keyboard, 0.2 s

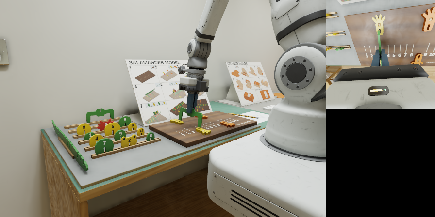R 109 196 785, -9 99 -6, 79 10 60, 4. Base. Camera 293, 1 24 97, 100 -2 0

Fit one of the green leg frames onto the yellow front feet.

> f5 w1 x4
